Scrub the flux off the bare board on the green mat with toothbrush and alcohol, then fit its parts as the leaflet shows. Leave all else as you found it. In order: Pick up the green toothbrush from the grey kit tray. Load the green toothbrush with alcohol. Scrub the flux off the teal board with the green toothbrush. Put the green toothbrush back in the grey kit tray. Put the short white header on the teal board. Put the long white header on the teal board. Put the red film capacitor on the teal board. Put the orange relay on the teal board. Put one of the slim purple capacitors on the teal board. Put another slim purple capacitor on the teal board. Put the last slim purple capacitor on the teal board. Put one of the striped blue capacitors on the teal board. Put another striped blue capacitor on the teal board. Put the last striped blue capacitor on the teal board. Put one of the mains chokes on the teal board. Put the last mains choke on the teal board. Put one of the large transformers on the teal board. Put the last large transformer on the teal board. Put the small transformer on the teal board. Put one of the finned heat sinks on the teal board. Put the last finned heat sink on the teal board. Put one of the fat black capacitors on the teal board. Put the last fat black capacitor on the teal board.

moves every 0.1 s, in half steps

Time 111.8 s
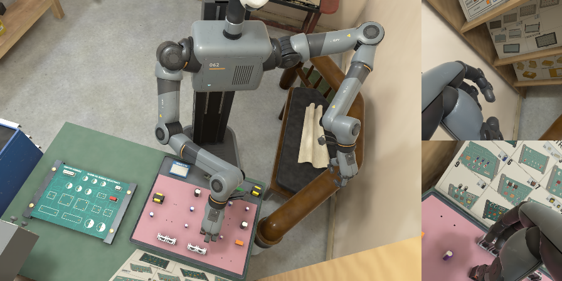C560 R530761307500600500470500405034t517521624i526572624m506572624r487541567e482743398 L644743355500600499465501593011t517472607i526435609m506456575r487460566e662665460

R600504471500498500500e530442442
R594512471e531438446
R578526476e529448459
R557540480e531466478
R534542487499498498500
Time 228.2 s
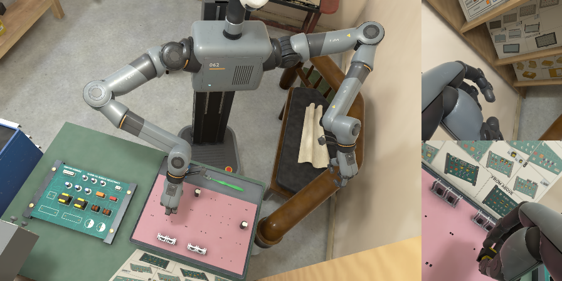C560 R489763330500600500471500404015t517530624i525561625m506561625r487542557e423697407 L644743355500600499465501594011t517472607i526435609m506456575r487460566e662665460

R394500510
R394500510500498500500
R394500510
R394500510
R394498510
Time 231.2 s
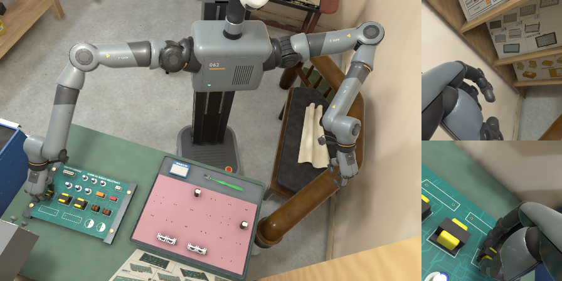C560 R368777343500600500472500404015t517530624i525561625m506561625r487542557e413679429 L644743355500600499465501594011t517472607i526435609m506456575r487460566e662665460

R500504500
R498504501500500500500
R498504501
R500504500
R500502500
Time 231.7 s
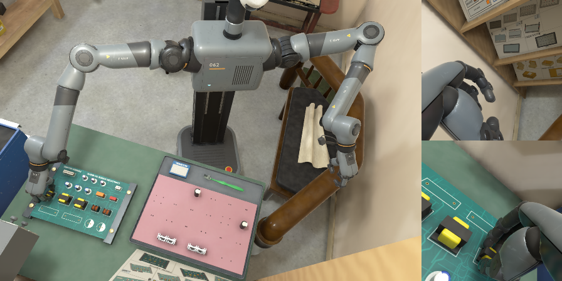C560 R367778343500600499472499404015t518530624i525561625m506561625r486543557e413680429 L644743355500600499465501594011t517472607i526435609m506456575r487460566e662665460

R500502500
hold
hold
hold
R500502500t501509498i500495498m500496498
R500504500t499500500i500499500m500499500
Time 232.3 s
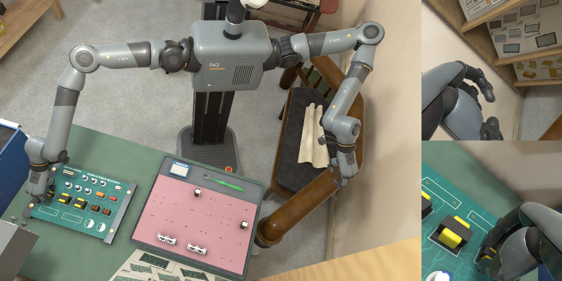C560 R368779343500600499472499404016t518529624i525562625m506561625r486543557e413680429 L644743355500600499465501594011t517472607i526435609m506456575r487460566e662665460

Rt500499500i500501500m500501500
Rt500499500i500502500m500502500
Rt500499500i500502500m500502500
R500498500t500498500i500503500m500503500
R500490500t500492500i501509500m500509500r500499504
R500476500t500492500i501510500m500510500r500499505
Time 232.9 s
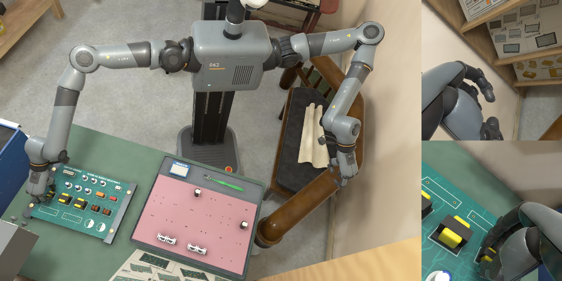C560 R367778343500600499472499404026t517524624i525567625m506566625r486543558e413680429 L644743355500600499465501594011t517472607i526435609m506456575r487460566e662665460

R502452499r500499505
R512436498t500498499r500499505
R536432489r500499504
R564438478r500499503
R585460471r500499502
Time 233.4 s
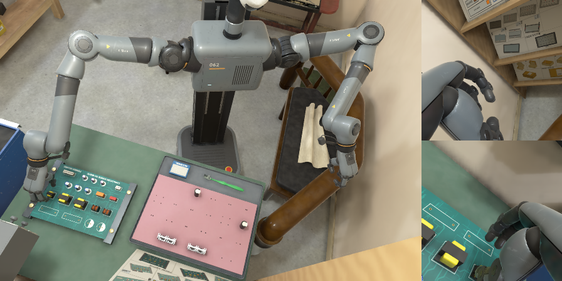C560 R375763341500600499472499404038t517519623i526574625m506574625r487541565e414670434 L644743355500600499465501594011t517472607i526435609m506456575r487460566e662665460

R597482468m500500499
R602496464
R600500465
R600502465
R602500464
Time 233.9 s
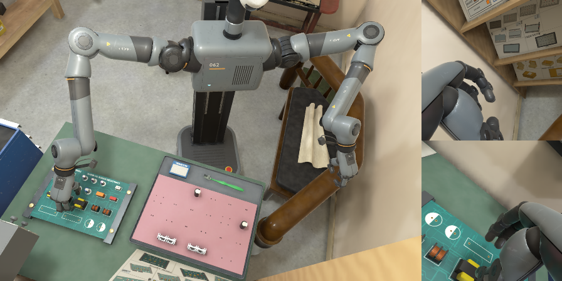C560 R401761331500600499472499404038t517519623i526574625m506574624r487540567e414669434 L644743355500600499465501594011t517472607i526435609m506456575r487460566e662665460

R602500466
R602500466
R600500465502500499500
R600500465
R600500465
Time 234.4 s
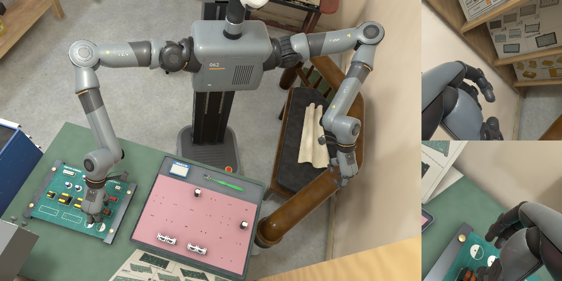C560 R429761322500600500472500404038t517519623i526574625m506574624r487540567e414678427 L644743355500600499465501594011t517472607i526435609m506456575r487460566e662665460

R600500465e512538452
R601500466 Le500502500
R602498466
R602500466
R600500465
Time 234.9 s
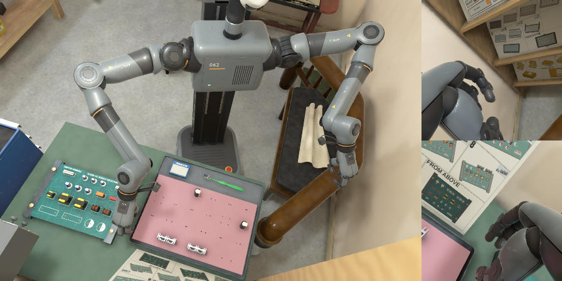C560 R456761312500600500472500404038t517519623i526574625m506574624r487540567e419689412 L644743355500600499465501593011t517472607i526435609m506456575r487460566e662665460

R598504465
R597508468
R585520471500502500500
R568532477
R541538485e530524474
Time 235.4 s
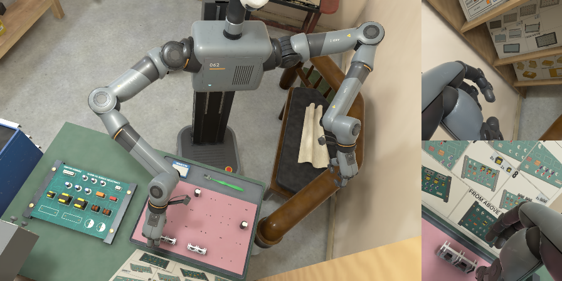C560 R480765303500600501471500404038t517519623i526574625m506574624r487540567e430701398 L644743355500600499465501593011t517472607i526435609m506456575r487460566e662665460

R519534494 Le500502500
R506520500
hold
hold
R500500500
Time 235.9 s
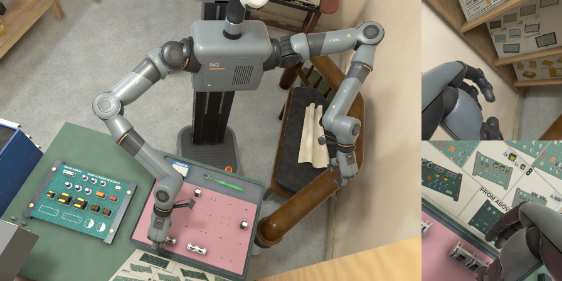C560 R482769303500600500471500404038t517519623i526574625m506574624r487540567e432703396 L644743355500600499465501594011t517472607i526435609m506456575r487460566e662665460

R502504499t499502500i500495499m500498500
R510524497t499504500i499493499m500496500
R515542495
R511544496t500504500i500496500m500496500
R504536499i500496500m500496500
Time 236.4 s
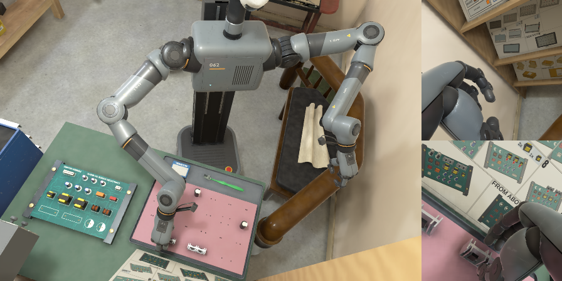C560 R485777302500600500471500404028t517524623i525567624m506569624r487540567e435707395 L644743355500600499465501594011t517472607i526435609m506456575r487460566e662665460

R501522502t500503500i500496500m500496500
R498510501t500503500i500496500m500496500
R500502500t500503500i500496500m500496500
Rt500504500i500496500m500496500
Rt500504500i500496500m500496500
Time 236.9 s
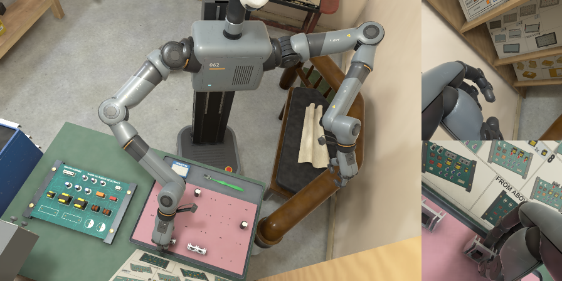C560 R485780302500600500471500404017t517528623i525560624m506562624r487540567e436709395 L644743355500600499465501594011t517472607i526435609m506456575r487460566e662665460

Rt500504500i500496500m500496500
Rt500501500i500496500m500496500
Rt500499500i500501500m500496500
Rt500501500i500499500m500501500
Rt501508498i500497499m500499499r500500499
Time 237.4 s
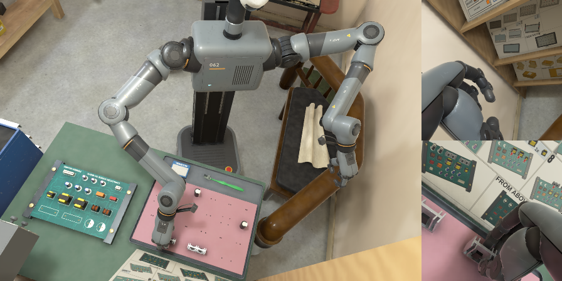C560 R485780302500600500471500404014t516528624i525559625m506559625r487540567e436709395 L644743355500600499465501594011t517472607i526435609m506456575r487460566e662665460

Rt502514497i499493498m500496498r500500497
Rt501512497m500495498
Rm500494498r500500497
R500492500i499492498r500500497
R500482500t501511497r500500497
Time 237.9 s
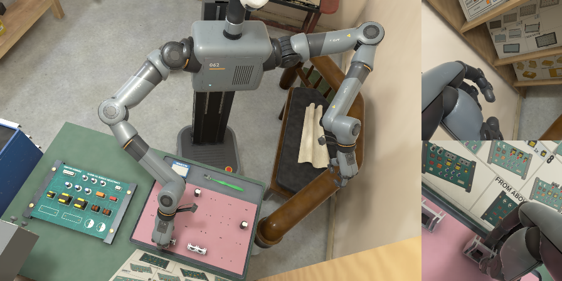C560 R485779302500600500471500404011t516531623i524558625m506558624r487540562e436709395 L644743355500600499465501594011t517472607i526435609m506456575r487460566e662665460

R498466501r500500497
R494450502t502512497r500500497
R480436504i499492497e478462509
R458434507r500501498e465452521
R427450514t502514496m500494497e455454537
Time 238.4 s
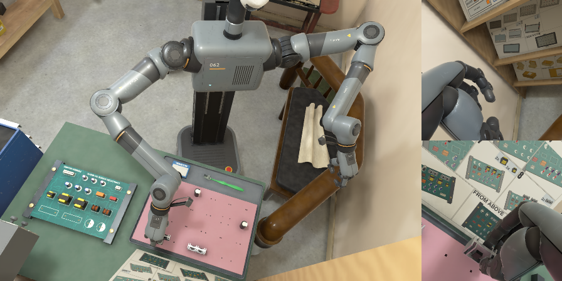C560 R479764303500600500471500404011t516531623i524558625m506558624r487541558e431701397 L644743355500600499465501594011t517472607i526435609m506456575r487460566e662665460

R403470520r500501499e451458551 Le500502500
R391488521t502515496i499492497r500501499e453460557
R391496521t502515495r500501499e460462554
R391500521502498499500r500501499e466462553
R390500522
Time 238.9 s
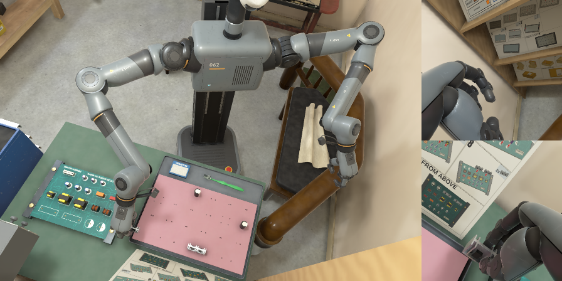C560 R449762309500600500472501404010t517531623i524558625m506558624r486542556e419690411 L644743355500600499465501594011t517472607i526435609m506456575r487460566e662665460

R390498522
R391500521
R391500519
R391500521
R390498522
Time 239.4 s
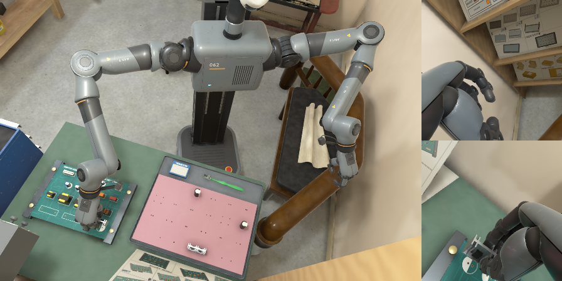C560 R420762315501600501472501404010t517531623i524558625m506558624r486542556e415682422 L644743355500600499465501594011t517472607i526435609m506456575r487460566e662665460

R390500522
R391508521502498499500
R397522520
R421538514
R449552510
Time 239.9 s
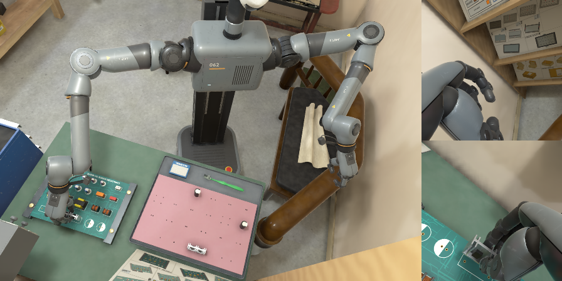C560 R395768320501600501473502404010t517531623i524558625m506558624r486542556e414681424 L644743355500600499465501594011t517472607i526435609m506456575r487460566e662665460

R475548506
R490534501i499490496
R498516501
R501506502
hold
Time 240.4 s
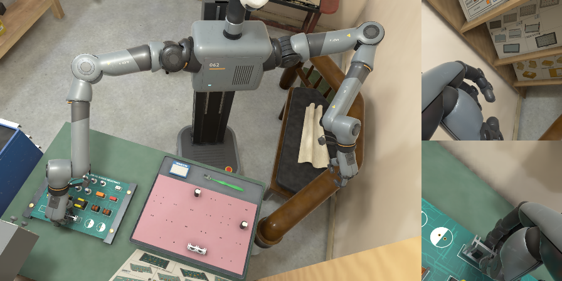C560 R392774321501600501473502404010t516531623i524558625m506558624r486542556e414686423 L644743355500600499465501594011t517472607i526435609m506456575r487460566e662665460

hold
R499504503494498502500
R501508504490496501500e498494507
R501508504
R502504499
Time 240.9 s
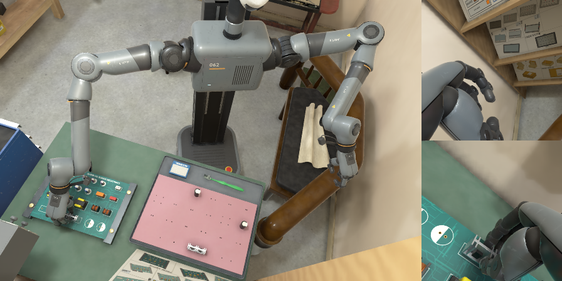C560 R392776321500600497475497403010t516531623i524558625m506558624r486542556e414685423 L644743355500600499465501594011t517472607i526435609m506456575r487460566e662665460

R499504498498500501500
R499504498
R500504500
hold
R500502500
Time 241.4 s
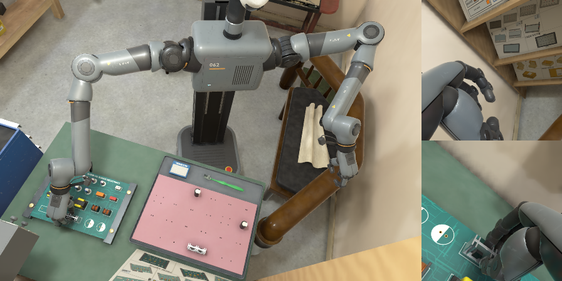C560 R392777321500600496475496403010t516531623i524558625m506558624r486542556e414686423 L644743355500600499465501594011t517472607i526435609m506456575r487460566e662665460

hold
hold
hold
R500502500t501507499i500495499m500497499
R500504500t501500500i500499500m500499500
Rt500499500i500501500m500501500
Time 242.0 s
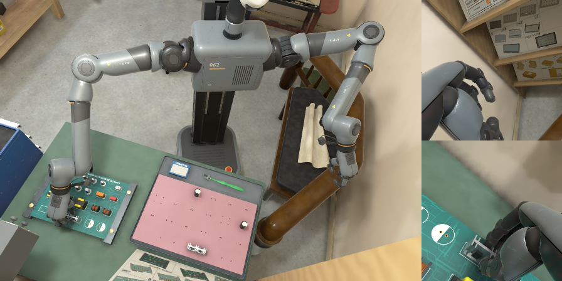C560 R392777321500600496475496403013t517529624i524558625m506558624r486542556e414686423 L644743355500600499465501594011t517472607i526435609m506456575r487460566e662665460

Rt500499500i500502500m500502500
Rt500499500i500502500m500503500
Rt500498500i500503500m500503500
R500490500t500492500i501511500m500510500r500499504
R500476500t500490500i501513500m500513500r500498506
